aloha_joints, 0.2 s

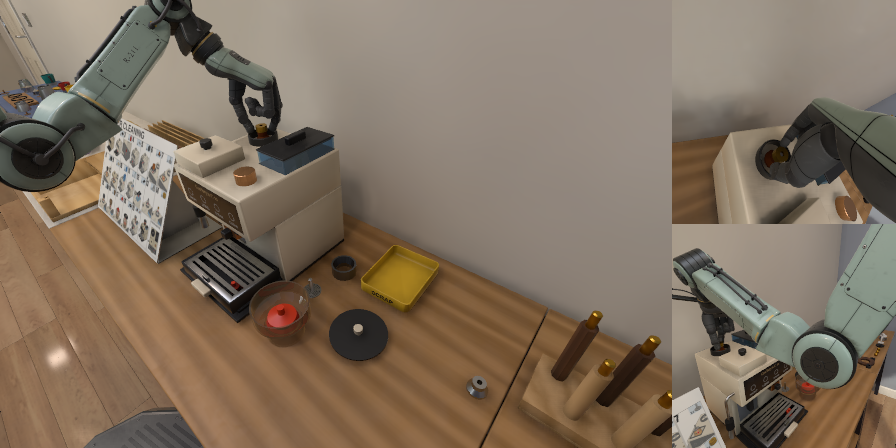R joints 2 19 103 -30 -98 46, 637 -108 1040, 0 0 -100, 52 -85 0, 18, tips 19 29 149, 20 80 150, 8 53 89, -13 48 79. Torso joints 781. Camera 82 -630 1309, 68 42 -60, 49 -87 -6
[0.029, 0.328, 1.797, -0.531, -1.714, 0.806, 0.16, 0.019, 0.029, 0.149, 0.020, 0.080, 0.150, 0.008, 0.053, 0.089, -0.013, 0.048, 0.079, 0.781]

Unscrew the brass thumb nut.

[0.029, 0.328, 1.797, -0.531, -1.714, 0.806, 0.10, 0.019, 0.034, 0.149, 0.021, 0.074, 0.150, 0.007, 0.053, 0.089, -0.013, 0.049, 0.079, 0.781]
